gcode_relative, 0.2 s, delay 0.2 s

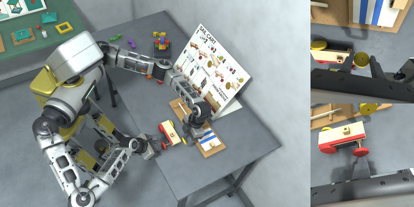R 428 -15 21, 46 49 -74, 73 -69 0, 0. L 543 48 70, -15 -21 -97, 66 -75 6, 41. Base. Camera 614 -569 1186, -20 55 -81, 94 35 0

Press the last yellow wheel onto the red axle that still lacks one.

T1 G91 G1 X0.0 Y0.0 Z0.0 A0.0 B0.0 C0.0 S0.4
T2 G91 G1 X-3.7 Y13.7 Z-7.3 A-4.8 B6.2 C1.0 S30.9
